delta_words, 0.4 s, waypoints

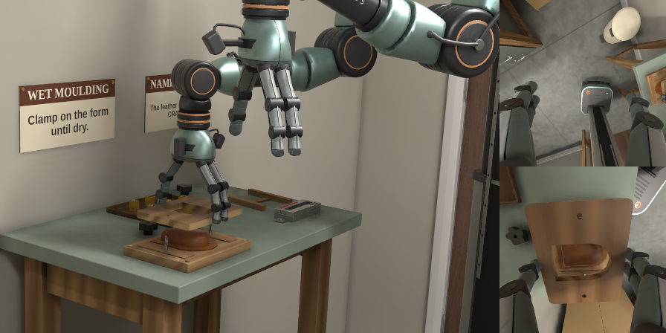R -90 384 1474, 0 100 0, 82 0 -57, 119, tips 0 -69 146, 12 66 147, -12 66 147. L 21 175 1061, 0 100 0, -43 0 90, 126, tips 0 75 145, 12 -74 147, -12 -74 147. Base. Camera 469, 1 20 98, 100 -5 0

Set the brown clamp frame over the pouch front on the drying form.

R left 1 down 18 near 3 tipaway 0 close 15t500531504i500475503m500476503 L up 1 away 2 tipaway 0 B500500500
